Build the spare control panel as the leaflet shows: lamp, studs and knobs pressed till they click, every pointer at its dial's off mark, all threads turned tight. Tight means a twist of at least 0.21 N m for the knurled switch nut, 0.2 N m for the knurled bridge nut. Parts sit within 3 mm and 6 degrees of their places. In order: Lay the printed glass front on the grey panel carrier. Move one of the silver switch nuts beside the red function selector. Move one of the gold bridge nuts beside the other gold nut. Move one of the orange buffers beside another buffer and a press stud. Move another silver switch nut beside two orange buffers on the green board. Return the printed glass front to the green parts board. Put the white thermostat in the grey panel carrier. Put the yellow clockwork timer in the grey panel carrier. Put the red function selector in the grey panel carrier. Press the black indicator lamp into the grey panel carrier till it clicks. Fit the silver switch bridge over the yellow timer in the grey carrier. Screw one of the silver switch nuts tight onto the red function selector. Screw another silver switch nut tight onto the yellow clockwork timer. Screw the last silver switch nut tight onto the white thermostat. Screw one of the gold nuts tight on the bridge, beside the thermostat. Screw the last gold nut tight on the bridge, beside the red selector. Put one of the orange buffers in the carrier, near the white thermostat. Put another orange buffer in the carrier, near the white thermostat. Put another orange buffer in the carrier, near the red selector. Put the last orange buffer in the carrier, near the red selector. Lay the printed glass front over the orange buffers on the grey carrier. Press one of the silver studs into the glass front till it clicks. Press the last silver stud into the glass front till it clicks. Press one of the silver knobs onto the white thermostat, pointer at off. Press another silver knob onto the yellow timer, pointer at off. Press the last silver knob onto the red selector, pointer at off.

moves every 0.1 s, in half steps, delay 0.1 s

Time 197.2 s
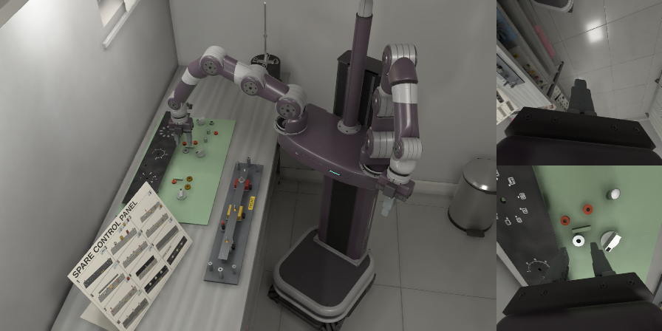C544 R419858658501600499599499484042e462747646 L596795499487598484578500437000e605701566

hold
R502502499
R501520497
R500540494501498502500
R500548496
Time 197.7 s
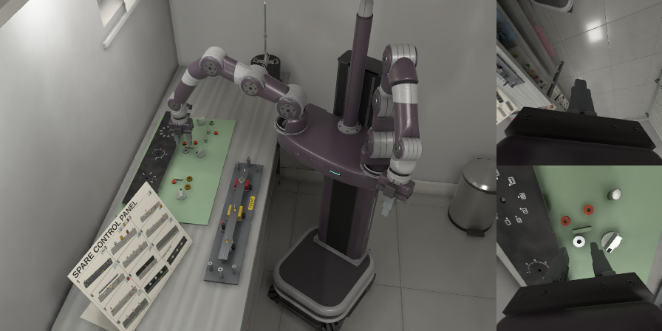C544 R419861657500600500599500484042e460751646 L596795499487598484578500437000e605701566

R501542497
R502528499
R502514499
hold
hold
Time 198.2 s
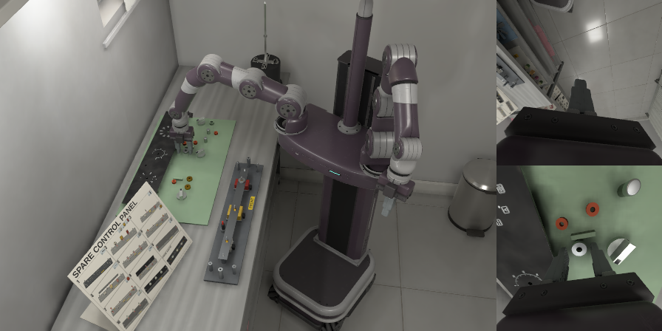C544 R418869657500600500599500484042e458756646 L596795499487598484578500437000e605701566

R502498499500500500478
hold
hold
hold
R502498499500500500492
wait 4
R503498501
hold
hold
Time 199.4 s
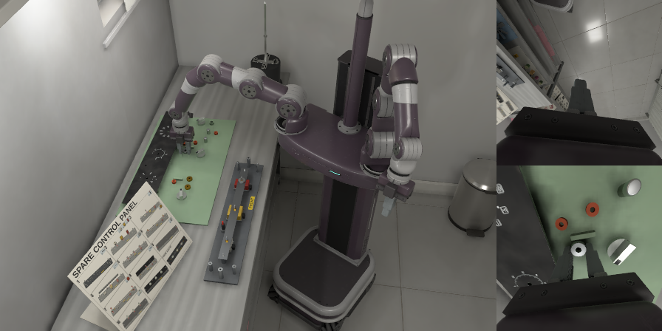C544 R418869657500600500599500484027e459756646 L596795499487598484578500437000e605701566

R504498499
hold
R502496499
R502486499
R505472496
R516454479500486500500
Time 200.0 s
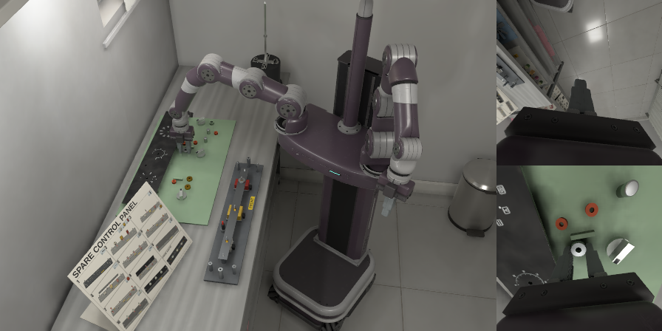C544 R419867657500600500599500484027e459754646 L596795499487598484578500437000e605701566

R530442454500470500500
R548452424500450500500
R564470400500432500500
R573482388499424498500
R572484387497422499500
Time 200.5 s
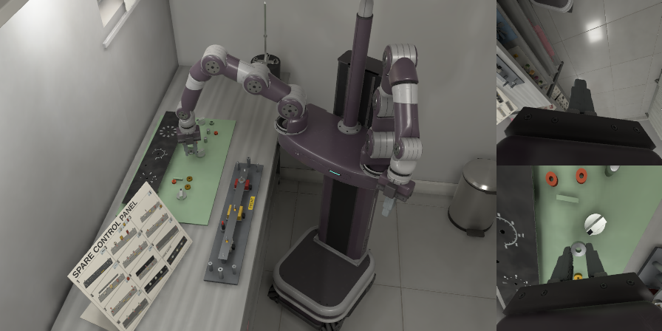C544 R431857637499600501595501531027e465738633 L596795499487598484578500437000e605701566

R574484386497422499500
R574484386499424498500
R574484386499424498500
R572484387497422499500
R573484388497422499500
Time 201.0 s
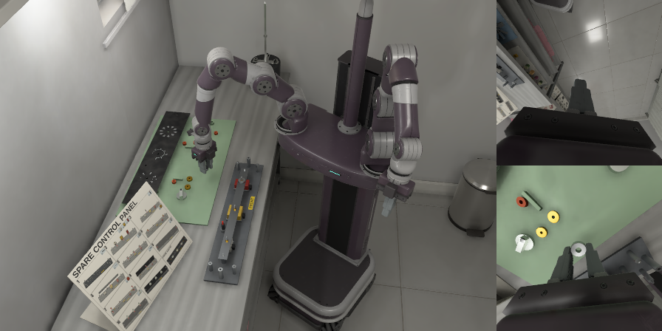C544 R450853607499600501553500585027e472730612 L596795498487598484578500437000e605701566

R573484388499424498500
R572484387499424498500
R572484387499422498500
R572484387497422499500
R570486392497426497500
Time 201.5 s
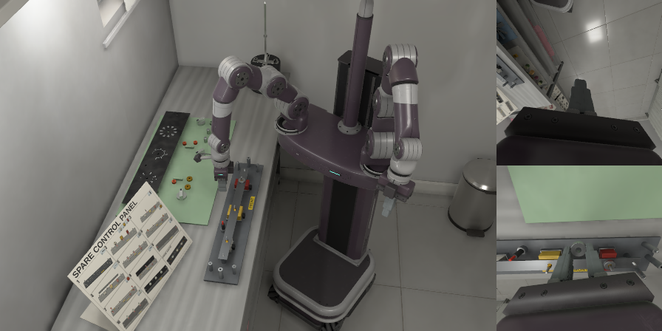C544 R468850578498600501487499599027e486726591 L596795498487598484578500437000e605701566

R558492411499440496500
R541496435499456498500
R523500465497476499500
hold
hold
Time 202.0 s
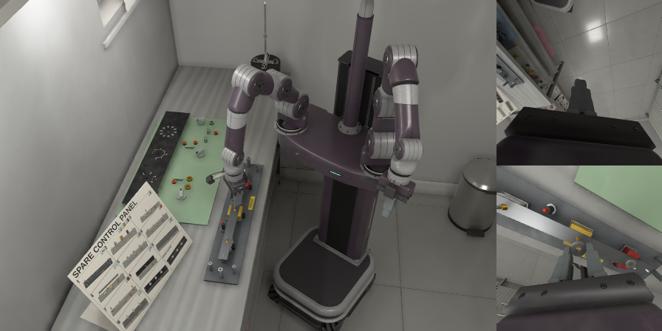C544 R477849564499600500455500589027e493726582 L596795498487598484578500437000e605701566

hold
hold
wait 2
R499498503
hold
hold
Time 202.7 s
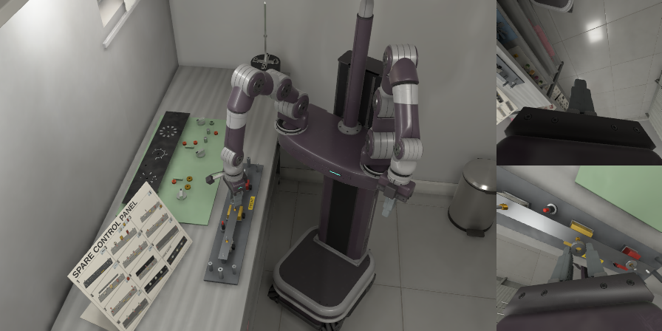C544 R477849564500600500455500589027e493726583 L596795498487598484578500437000e605701566

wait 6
R502500499
hold
R504502499
R502506499
R500508500
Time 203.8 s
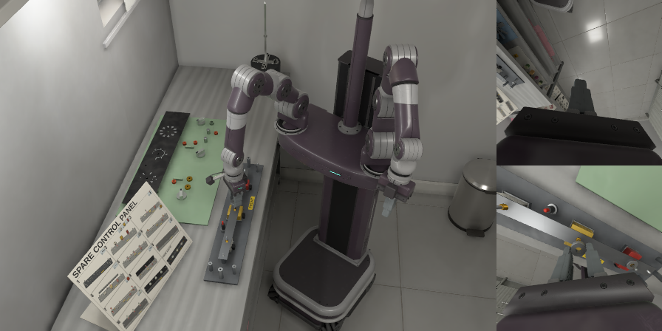C544 R477850563499600500455500589027e493727582 L596795498487598484578500437000e605701566

R501510502
R501510502
R501510502
R501508502
R503508501
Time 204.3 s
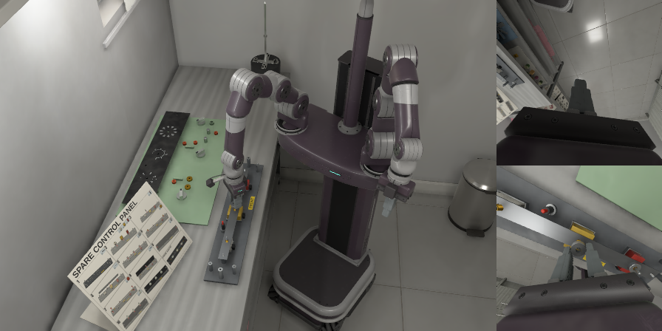C544 R477853563500600500455500589027e492729580 L596795498487598484578500437000e605701566

R503508501
R501508502
R501510502
R501510502
R501508502
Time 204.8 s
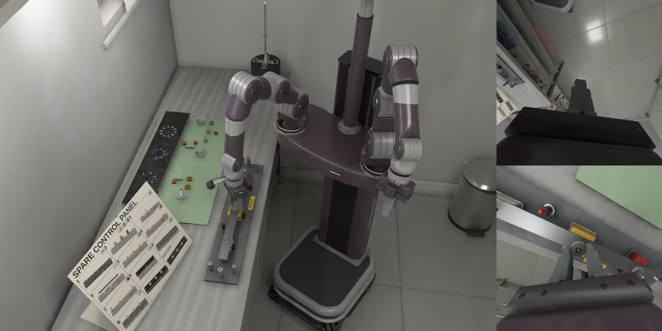C544 R477856563500600500455500589027e491732579 L596795498487598484578500437000e605701566

R501508502
R501508502
R501508502
R501508502
hold
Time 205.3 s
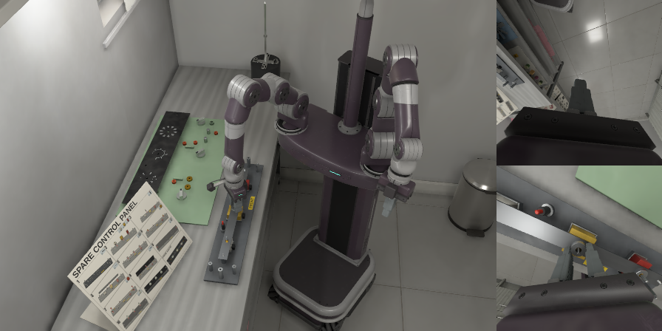C544 R477858563499600500455500589027e490733578 L596795498487598484578500437000e605701566

R501498502
hold
hold
hold
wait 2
R502498499500546500500
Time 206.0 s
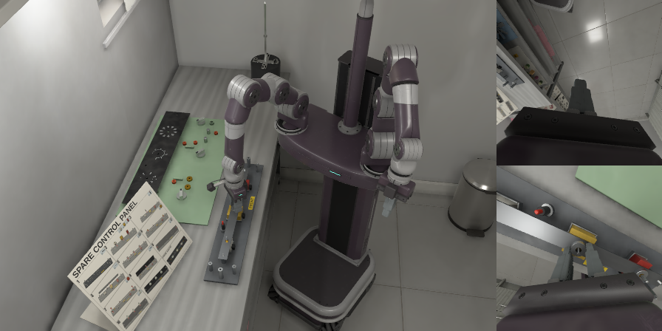C544 R477858563499600500455500589027e490733578 L596795498487598484578500437000e605701566

R502498495502594499500
R502498493502616499500
R502498493500616500500
R500498494500616500500
R498498494500616500500
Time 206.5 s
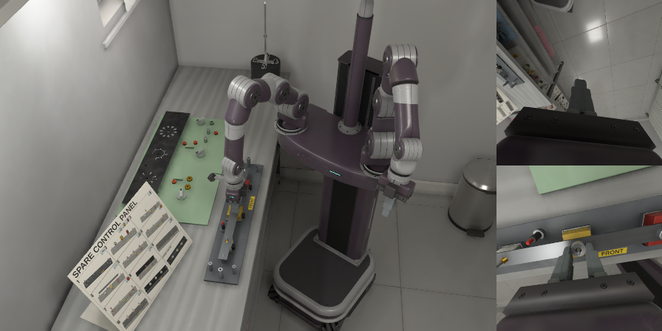C544 R477858562500600500538500593027e490734578 L596795498487598484578500437000e605701566

R496498495501616502500
R496498495501616502500
R494498496501618502500
R493498498500618500500
R494498500500618500500
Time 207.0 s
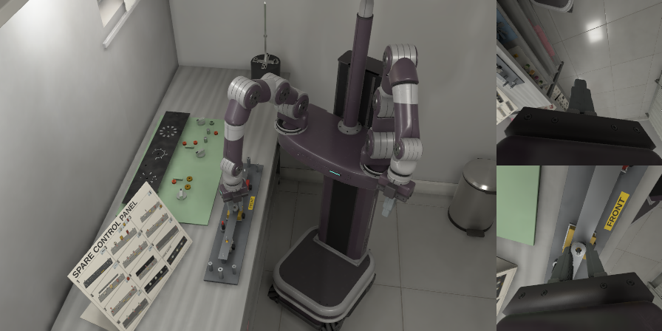C544 R476858561500600501599500513027e490734578 L596795498487598484578500437000e605701566

R494498500501616502500
R494498502501616502500
R495498504501618502500
R495498504501618502500
R496498506501618502500
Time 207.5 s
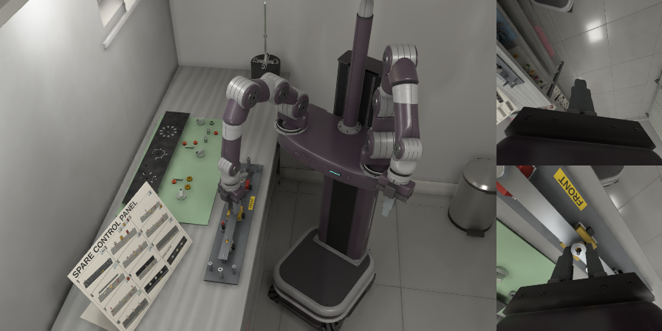C544 R475858562501600500560500420027e489735578 L596795499487598484578500437000e605701566

R498498507501616502500
R498498507501616502500
R500498506501616502500
R500498506503618501500
R503498507503618501500
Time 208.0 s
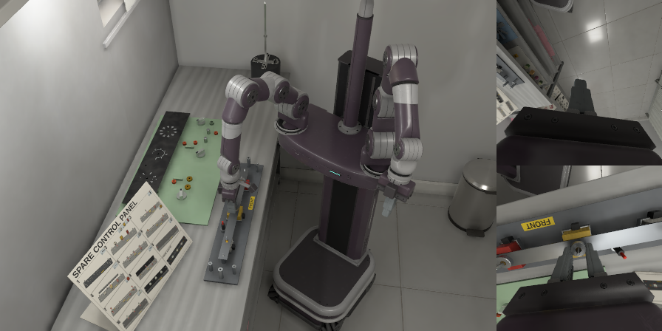C544 R474858563500600500460500408027e488734579 L596795498487598484578500437000e605701566

R505498507501616502500
R506498504500616500500
R508498503500618500500
R507498502500618500500e499496492 Le501500502
R507498502500610500500
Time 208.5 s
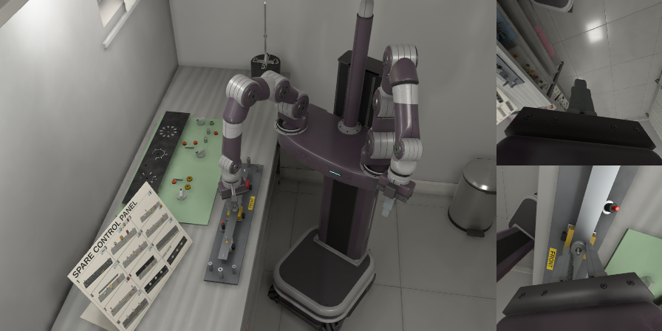C544 R476858564500600500400500490027e489734579 L596795498487598484578500437000e605701566

R504498500502570499500
hold
R501498502500504500500
hold
hold
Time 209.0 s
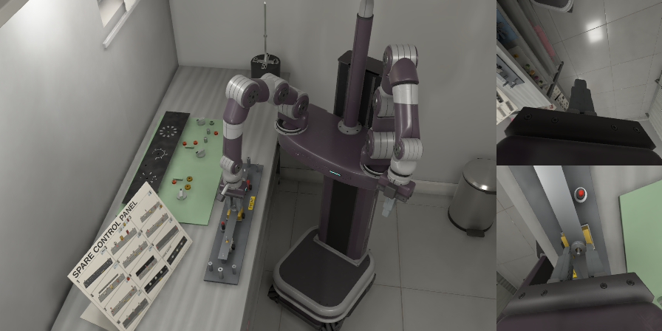C544 R476858564500600500405500532027e489734579 L596795498487598484578500437000e605701566

R501498502500500500510
R500498500499492503508
R498498494498454501500
R498498490500412500500
R499498492500388500500
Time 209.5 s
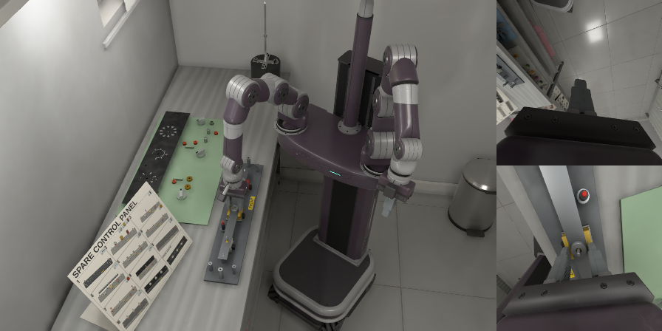C544 R476858563500600500401500510035e489734578 L596795498487598484578500437000e605701566

R501500497500382500500
R501500502500382500500
R501498502499384498500
R501498502499384498500
R501498502500384500500
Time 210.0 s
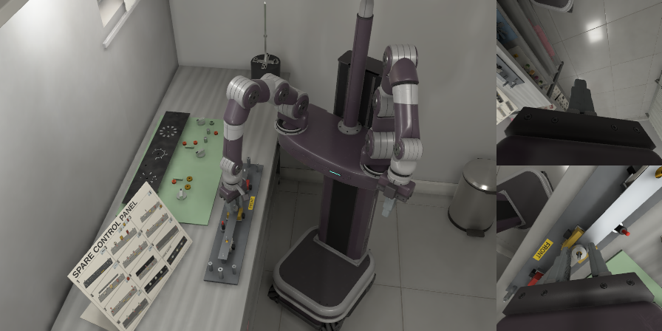C544 R476858562500600500442500419035e489734578 L596795498487598484578500437000e605701566

R501498502500382500500
R501498502500382500500
R501500502500384500500
R501500502500384500500
R501498502499384498500
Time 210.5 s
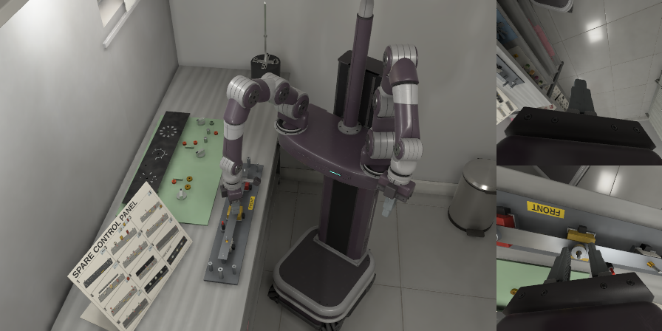C544 R476858563499600500542500409035e489734578 L596795498487598484578500437000e605701566

R501498502499384498500
R501498502500382500500
R501498502500382500500
R501498502500384500500
R501498502500384500500
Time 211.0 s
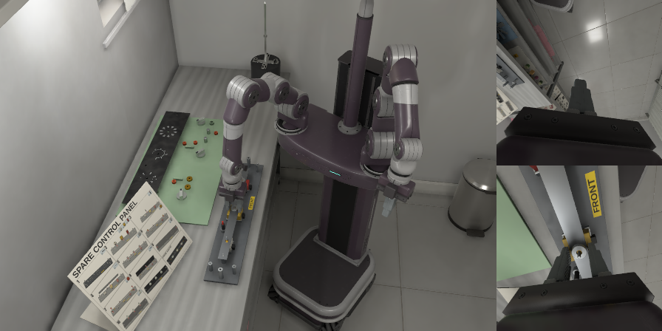C544 R476858562500600500600500492035e489734578 L596795498487598484578500437000e605701566

R501498502500382500500
R501498502500382500500
R501500502500384500500
R501498502500384500500
R501498502500384500500
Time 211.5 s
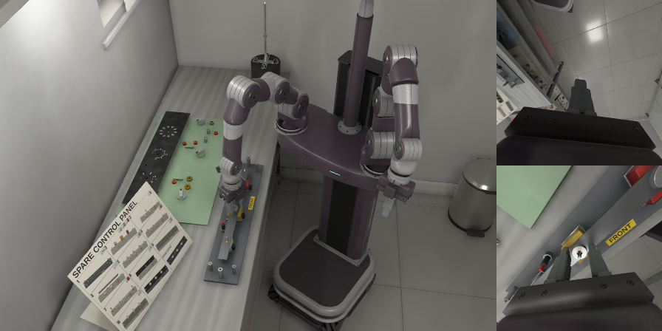C544 R476858563500600500556500583035e489734578 L596795498487598484578500437000e605701566

R501498502498384501500
R501498502498384501500
R501498502500390500486
R501500502500430500500
R503500501500474500500
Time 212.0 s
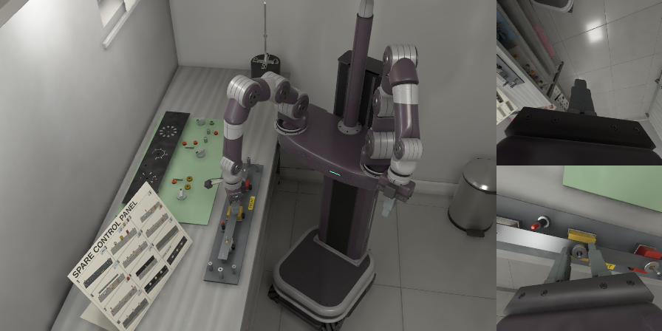C544 R476858563499600500460500591027e490734579 L596795498487598484578500437000e605701566

R503500501500496500500
R501500502500508500492
R501500502500548500500
R501500502500590500500
R501500502500612500500
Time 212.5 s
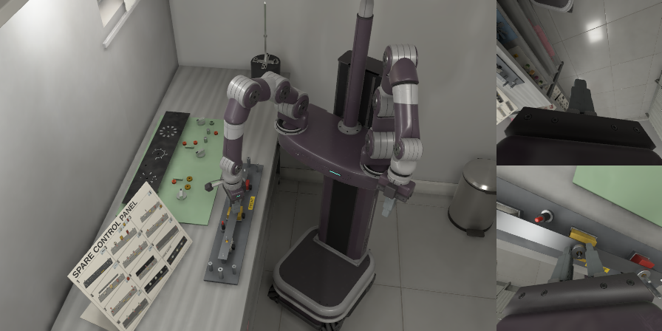C544 R476858563499600500476500597026e490734579 L596795498487598484578500437000e605701566

R501500502500616500500e493500494 Le500502500
R500500500500616500500
R500500500500618500500
R500500500500618500500
R500500500501616502500
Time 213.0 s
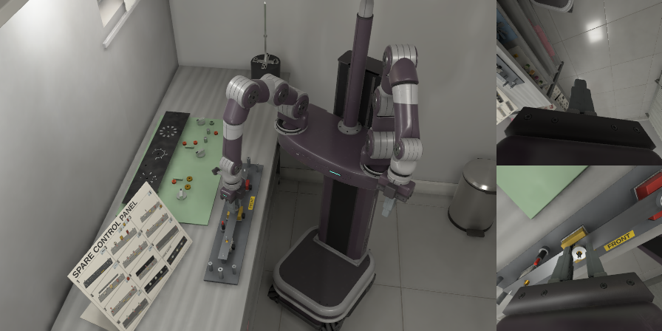C544 R476858563500600500573500569026e489734578 L596795498487598484578500437000e605701566

R500500500501616502500
R500500500500616500500
R500500500498618501500
R500500500499618503500
R500500500501616502500
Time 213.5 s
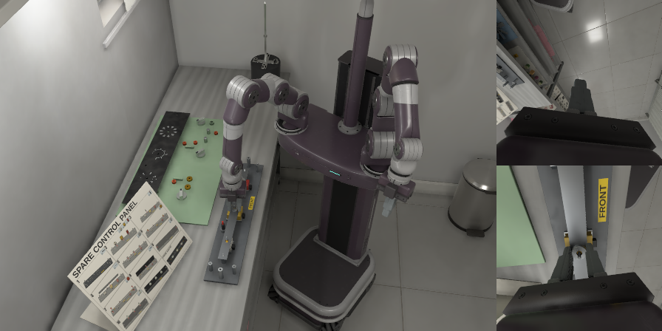C544 R476858563500600500596500471026e489734578 L596795498487598484578500437000e605701566

R500500500500616500500
R500500500498618501500
R500500500499618503500
R500500500501616502500
R500500500500616500500
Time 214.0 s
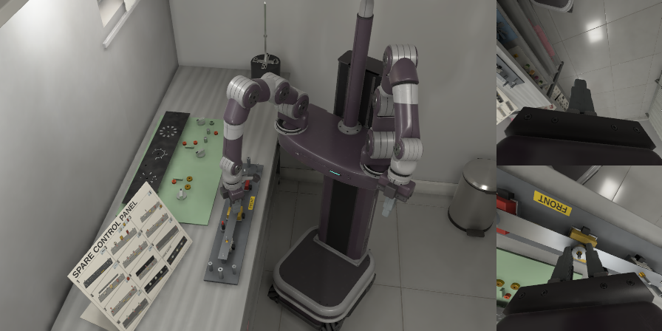C544 R476858563500600500521500402026e489734578 L596795498487598484578500437000e605701566

R500500500500618500500
R500500500500616500500
R500500500501616502500
R500500500501618502500
R500500500499618503500
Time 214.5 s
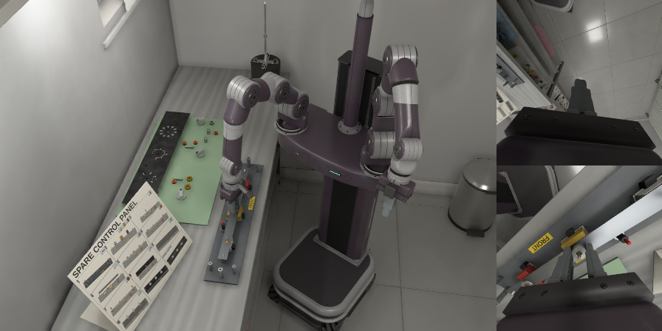C544 R476858563500600500425500433026e489734578 L596795498487598484578500437000e605701566

R501500502498616501500
R501500502500616500500
R501500502500610500500
R501500502501570502500
hold
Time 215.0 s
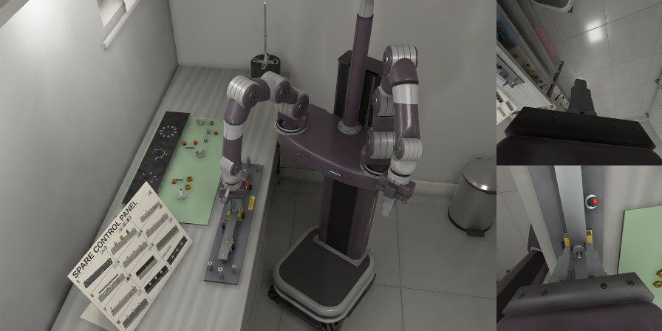C544 R476858563500600500404500527026e489734579 L596795498487598484578500437000e605701566

R501500502500504500500
hold
hold
R501500502500500500510
R501500502500500500509
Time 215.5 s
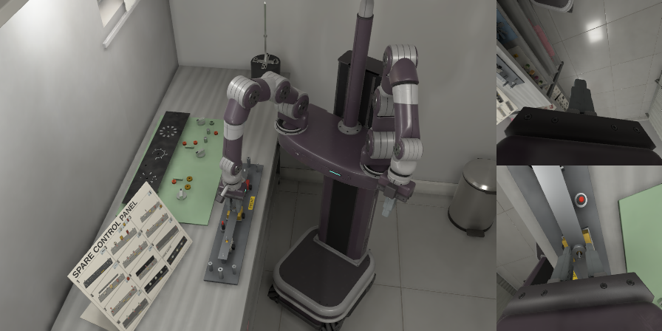C544 R476858563500600500405500532029e489735579 L596795498487598484578500437000e605701566

R501498502500492500500
R501498502500452500500
R503498501500410500500
R502498499500388500500
R500498500499384498500
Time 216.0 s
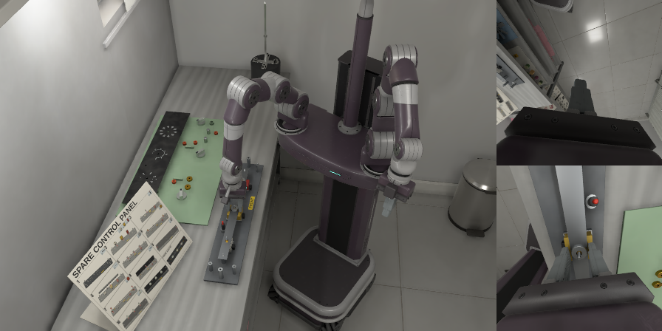C544 R476858563499600500401500489035e490735578 L596795498487598484578500437000e605701566

R501498502499384498500
R501498502499384498500e494498496 Le500502500
R501498502500382500500
R501500502500382500500
R501500502500384500500
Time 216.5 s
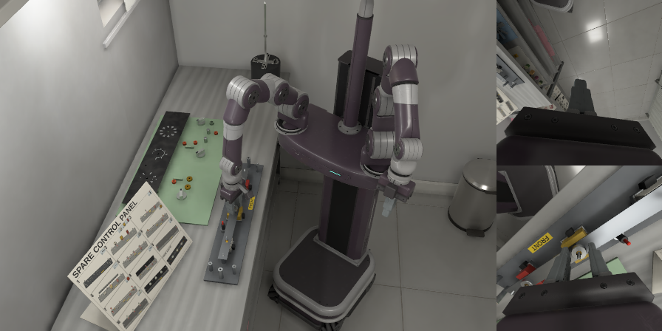C544 R476858563500600500461500408035e489734578 L596795498487598484578500437000e605701566

R501498502499384498500
R501498502499384498500
R500498500500384500500
R500498500500384500500
R501498502500382500500
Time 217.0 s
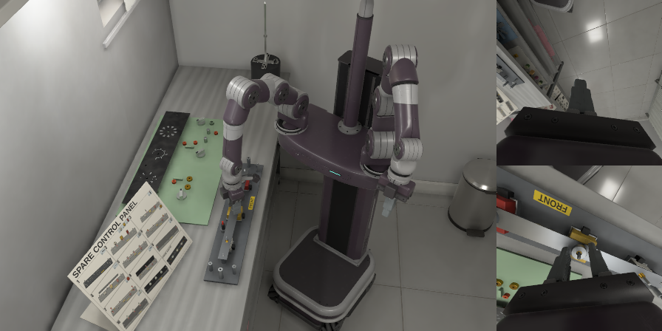C544 R476858562499600500560500420035e489734578 L596795498487598484578500437000e605701566

R501498502499382498500
R501500502499384498500
R501500502500384500500
R501498504500382500500
R501498502500382500500
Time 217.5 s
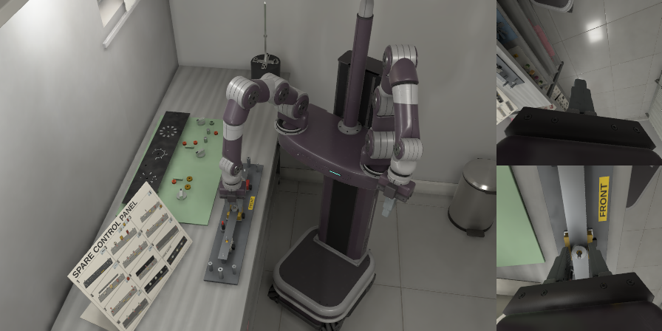C544 R476858562500600500599500513035e489734578 L596795498487598484578500437000e605701566

R501498502500384500500
R501498502500384500500
R501498502500384500500
R501500502499384498500
R501500502499382498500
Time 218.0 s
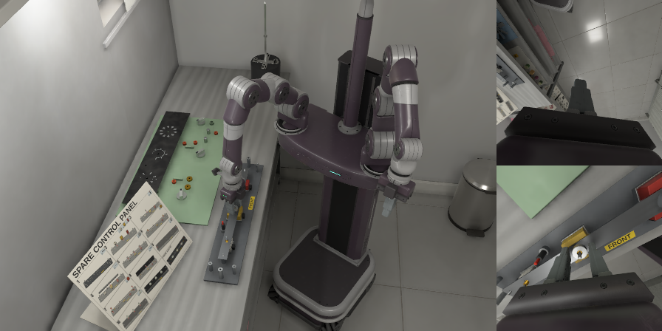C544 R476858563500600500537500593035e489734578 L596795498487598484578500437000e605701566

R501498502498382501500
R501498502498392501485
R503498501500430500500
hold
hold
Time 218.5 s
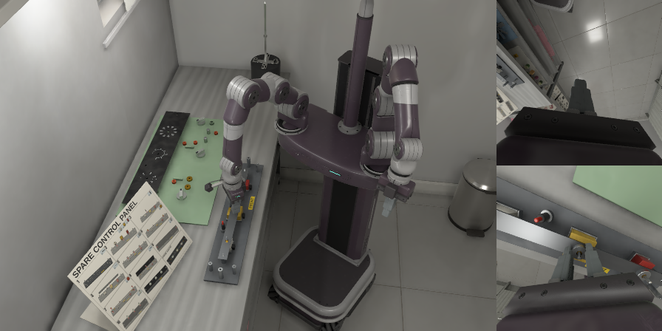C544 R476858563500600500455500590025e489734578 L596795498487598484578500437000e605701566

R501498502500508500494
R501498502500548500500
R501498502500590500500
R501498502500612500500
R500498500500616500500
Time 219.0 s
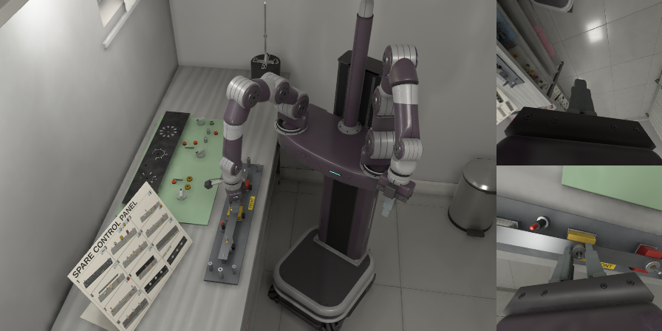C544 R476858563500600500496500600025e489734578 L596795498487598484578500437000e605701566

R500498500501618502500
R500498500501616502500
R500498500500616500500
R500498500500616500500
R500498500500618500500
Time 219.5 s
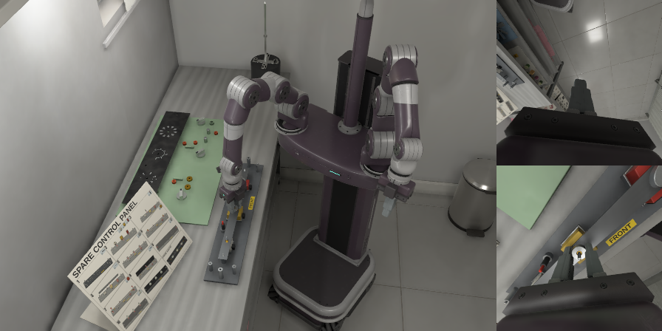C544 R476858563500600500585500552025e489735578 L596795498487598484578500437000e605701566

R500498500500618500500
R500498500501618502500e495498493 Le500502500
R500498500501616502500
R500498500500616500500
R500498500498618501500
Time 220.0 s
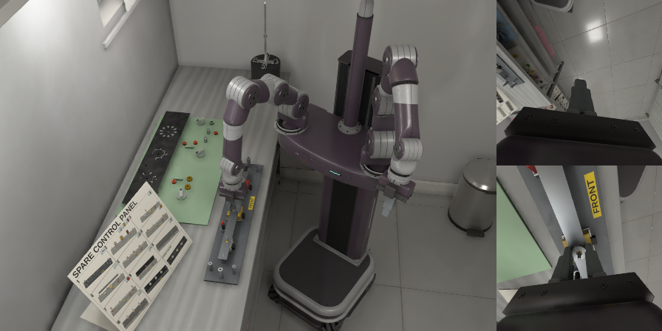C544 R476858563500600500587500451025e489734578 L596795498487598484578500437000e605701566

R500498500499618503500
R500498500501616502500
R500498500500616500500
R500498500500616500500
R500498500501618502500
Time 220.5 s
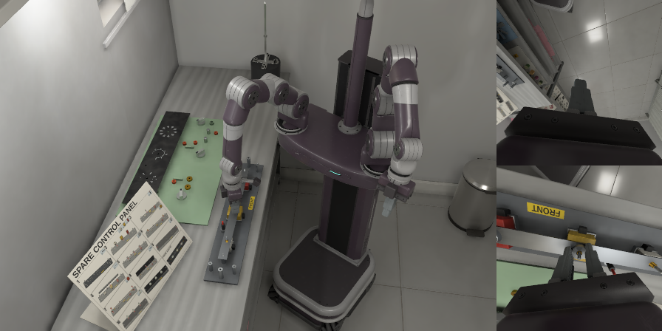C544 R476859563500600500500500400025e489735578 L596795498487598484578500437000e605701566

R500498500501618502500
R500498500501616502500
R500498500501616502500
R500498500501616502500
R500498500499618503500
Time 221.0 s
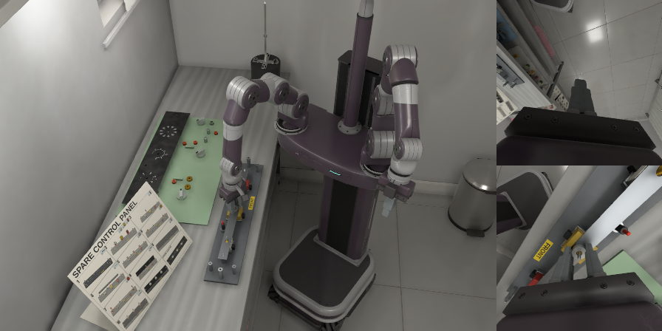C544 R476859563500600500413500450025e489735578 L596795498487598484578500437000e605701566

R501498502499618503500
R501498502500608500500
R501498502500570500500
hold
hold
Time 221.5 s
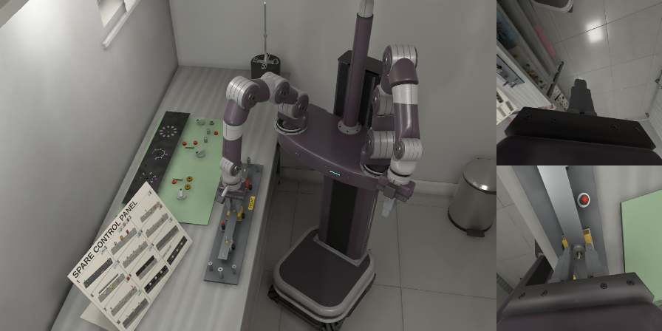C544 R476859563500600500405500532025e489735578 L596795498487598484578500437000e605701566

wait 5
R503498501500500500510
hold
hold
hold
R501498502500474500500
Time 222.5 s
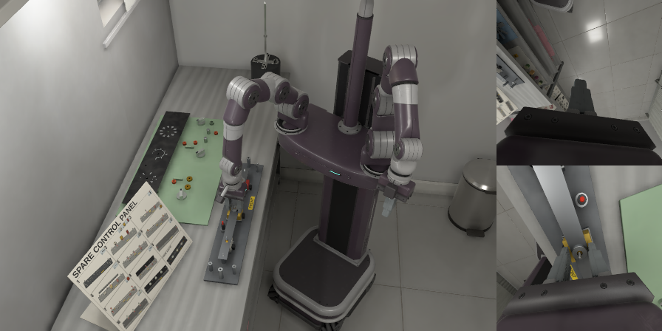C544 R476859563500600500405500532035e489735578 L596795498487598484578500437000e605701566

R501498502500430500500
R501498502500396500500
R501498502498384501500
R501498502498382501500
R501498502500380500500
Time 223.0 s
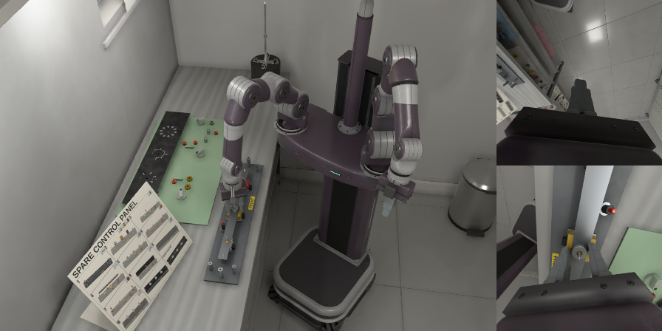C544 R476858563500600500409499459035e489734578 L596795498487598484578500437000e605701566

R501500502500380500500
R501500502499382498500
R501498502499382498500
R501498502500382500500
R501498502500382500500
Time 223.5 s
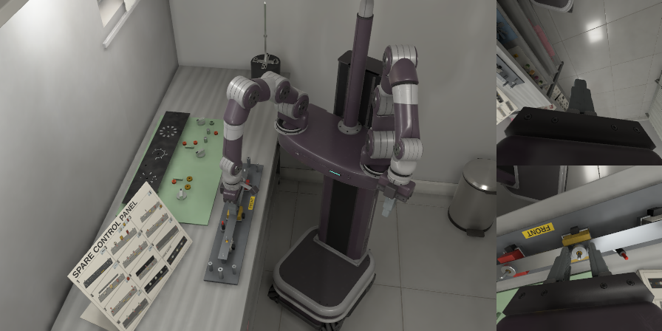C544 R476858563500600499493499400035e489735579 L596795498487598484578500437000e605701566

R501498502500382500500
R501498502500382500500
R501500502500382500500
R501498502500382500500
R501498502500382500500
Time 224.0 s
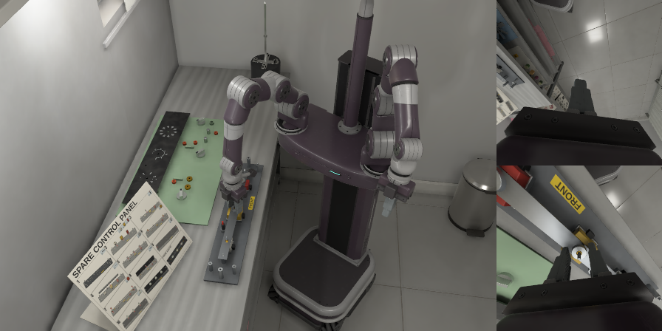C544 R476859563500600500584500446035e489735579 L596795498487598484578500437000e605701566

R501498502500382500500
R500498500500382500500
R501498502500380500500
R501498502500382500500
R501498502500382500500
